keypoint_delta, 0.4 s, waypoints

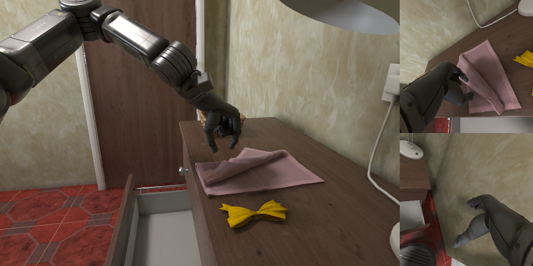R -250 -26 90, 0 100 0, 81 0 -59, 96, tips 15 -12 123, 21 106 124, 4 106 125, -13 107 122, -28 104 102. L 55 214 529, 3 100 1, -91 3 -42, 18, tips 15 -24 124, 15 -69 125, 6 -44 75, -10 -40 66, -21 -39 60. Camera 1088, 0 32 95, 100 1 0

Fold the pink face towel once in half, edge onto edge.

R500500500500500500500500500 L556502601506500485489500520t500500500i500500499m500500500r500500500l500500500
